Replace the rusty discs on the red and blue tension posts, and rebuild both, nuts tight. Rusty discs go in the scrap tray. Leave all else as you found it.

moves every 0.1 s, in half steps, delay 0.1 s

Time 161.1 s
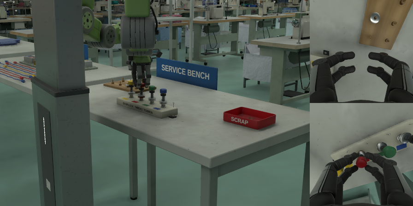C515 R484599695500600500510500401016t519484646i518516647m482516647r482484646e485547619 L481598757500600500558500582028t518522630i518478631m482479630r482522630e445548690

R499500498500614500500
R499500498500614500500
R499500498500614500500
R499498498500614500500
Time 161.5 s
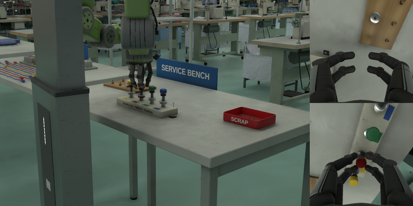C515 R484600696500600500434500425016t519484646i518516647m482516647r482484646e485551620 L481598757500600500558500582028t518522630i518478631m482479630r482522630e445548690

R499498496500614500500
R499498496500614500500
R499498498500614500500
R499500498500616500500
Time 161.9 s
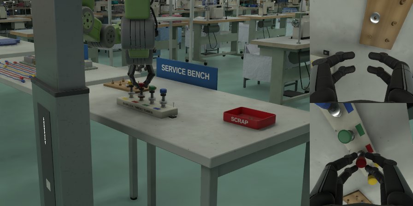C515 R484599695500600500400500498016t519484646i518516647m482516647r482484646e485555620 L481597757500600500558500582028t518522630i518478631m482479630r482522630e445548690

R499500498500616500500
R499500496500614500500
R499498498500614500500
R499498498500614500500
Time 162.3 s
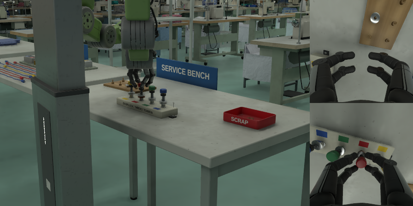C515 R484600695500600500424500565016t519484646i518516647m482516647r482484646e485558621 L481598757500600500558500582028t518522630i518478631m482479630r482522630e445548690

R499498498500614500500
R499498496500614500500e500506500
R499500496500614500500
R499498498502614499500e500502500
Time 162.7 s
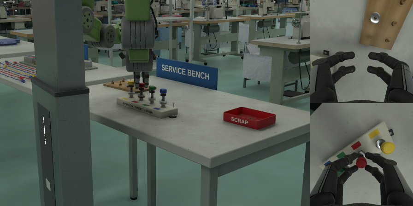C515 R484599695500600500507500600016t519484646i518516647m482516647r482484646e485561622 L481597757500600500558500582028t518522630i518478631m482479630r482522630e445548690

R499500498502610499500t500502500i500497500m500497500r500502500
R499500496500586500500t500505500i500495500m500495500r500505500
R499500496500556500500i500495500m500495500
R499498498500526500500t500505500i500495500m500495500r500505500
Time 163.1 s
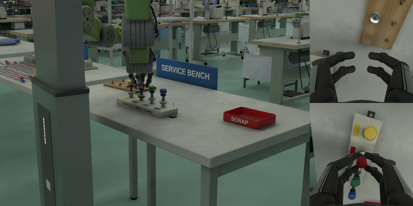C515 R484600695500600500564500577008t519488646i518513647m482513647r482487647e485562623 L481598757500600500558500582028t518522630i518478631m482479630r482522630e445548690

Rt500505500i500495500m500495500r500505500
Rt500505500i500495500m500495500r500505500
Rt500505500i500495500m500499500r500505500
R499498496500498500500i500495500r500505500
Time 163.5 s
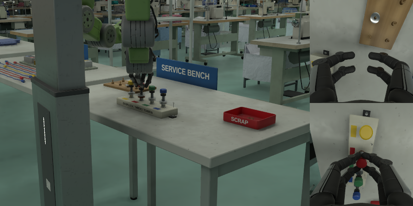C515 R484599696500600500566500575000t519493647i518508647m482509647r482492647e485562623 L481598757500600500558500582028t518522630i518478631m482479630r482522630e445548690

R499498498500484500500t500512494i500482491m500481491r500517492
R499498498500464500500t500522487i500467479m500465479r500531480
R499498498500432500500t500523486i500467478m500466479r500531479
R499498498500402500500
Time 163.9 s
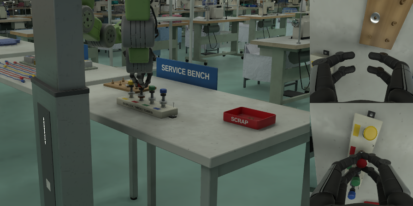C515 R485600695500600499545500589000t519497645i518505646m482503645r482496645e485561622 L481598757500600500558500582028t518522630i518478631m482479630r482522630e445548690

R499496498502388501500t499521487i500468478m500470480r500530479
R499496496502386501500t499523485i500464474m500466476r500534475
R499496496500386500500t499525483i500461470m500464472r500537471
R499496496499386498500t499526482i500460468m500462470r500539469
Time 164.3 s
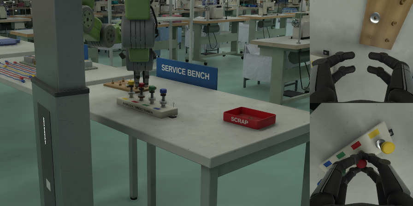C515 R485600695500600500475500597000t519499644i518505646m482503645r482496645e485560621 L481598757500600500558500582028t518522630i518478631m482479630r482522630e445548690

R499496498500384500500i500459467
R499496496500386500500
R499496496500386500500
R499498496500386500500
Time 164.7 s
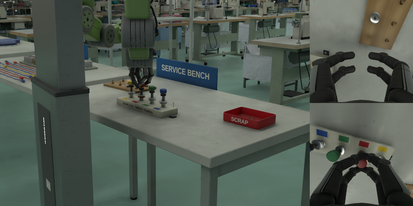C515 R485600696500600500408500538000t520500644i518506647m482502644r482496645e485556621 L481598757500600500558500582028t518522630i518478631m482479630r482522630e445548690

R499496496500384500500
R499496496502384499500
R499498496502386499500
R499498496500386500500
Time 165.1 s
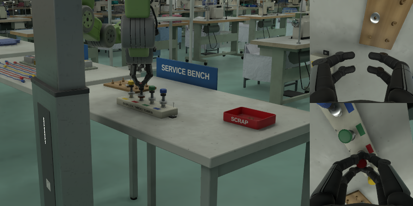C515 R485599696500600500409500458000t520500644i518507647m482502644r482495646e485553620 L481598757500600500558500582028t518522630i518478631m482479630r482522630e445548690

R499498496500386500500
R499498496500384500500
R499498496500384500500
R499498496500386500500i500457465
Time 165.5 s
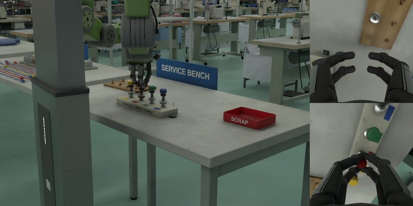C515 R484600696500600500470500404000t520502643i518507648m482501644r482495646e485549619 L481598757500600500558500582028t518522630i518478631m482479630r482522630e445548690

R499498496502386499500m500464471
R499498498502386499500
R499498498500386500500r500541467
R499498496500386500500t498522485
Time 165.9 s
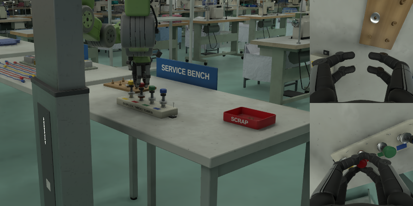C515 R484599696500600500541500409000t520502642i518508648m482502644r482494647e485547619 L481597757500600500558500582028t518522630i518478631m482479630r482522630e445548690

R499498496500384500500
R499498498500384500500
R499498498500384500500
R499498498502390499500t499521485i500456465m500465472r500539468
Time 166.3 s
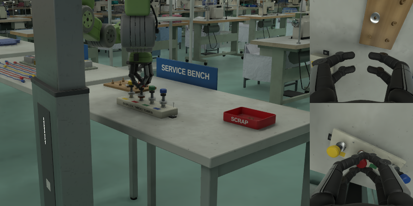C515 R484600695500600500598500478000t520502642i518509648m482501644r482495646e485542619 L481598757500600500558500582028t518522630i518478631m482479630r482522630e445548690

R499496498502416499500t499513492i500465476m500474482r500530479
R499496498500448500500t499496500i500487491m500496496r500508494
R499498498500488500500t499483504i500505498m500513502r500491500e501506504 Le500498500
R499498498500526500500t499483505i500507499m500515503r500489501
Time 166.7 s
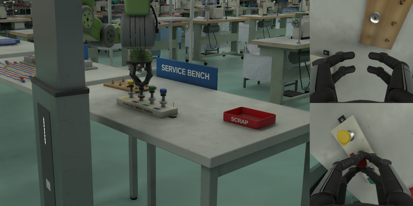C515 R485600695500600500598500518000t519497643i518506645m482503644r482494645e485541618 L481598757500600500558500582028t518522630i518478631m482479630r482522630e445548690

R498496499500568500500t499486504m500514503r500489502
R499498496500598500500i500507501m500510502r500493501
R499500496500612500500i500503500m500504501r500498500
R501500498500616500500i500501500m500501500
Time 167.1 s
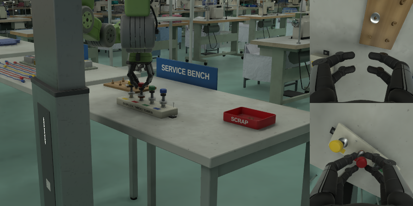C515 R484599695500600500591500458016t519484647i518516647m482517647r482484646e485545619 L481597757500600500558500582028t518522630i518478631m482479630r482522630e445548690

R499498498500616500500m500499500
R499500496500614500500e500508500
R499498496500614500500
R499498498500614500500
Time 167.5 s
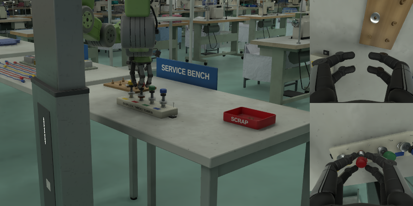C515 R484599695500600500531500405017t518484647i518516647m482516647r482484646e485547619 L481597757500600500558500582028t518522630i518478631m482479630r482522630e445547690

R499500498500616500500
R499500498500616500500
R499500496500614500500
R499498498500614500500
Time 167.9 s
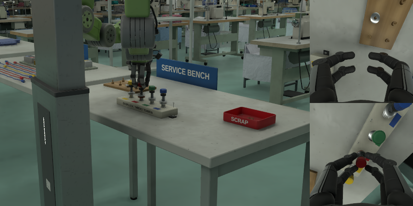C515 R484599696500600500459500409017t518484647i518516647m482516647r482484646e485550619 L481598757500600500558500582028t518522630i518478631m482479630r482522630e445548690

R499498498500614500500
R499498498500614500500
R499500496500614500500
R499500496500616500500
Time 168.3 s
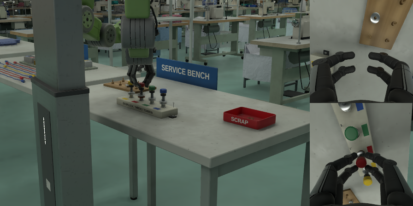C515 R484599695500600500403500477017t518484647i518516647m482516647r482484646e485555620 L481597757500600500558500582028t518522630i518478631m482479630r482522630e445548690

R499498498500616500500
R499498498500614500500
R499498498500614500500
R499500498500614500500
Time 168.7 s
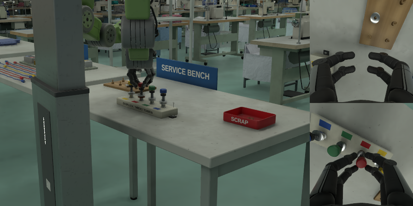C515 R485599696500600500418500557017t518484647i518516647m482516647r482484646e485559621 L481598757500600500558500582028t518522630i518478631m482479630r482522630e445548690

R499500498500614500500
R499498498500614500500
R499498496500614500500e501502504
R499498496500614500500
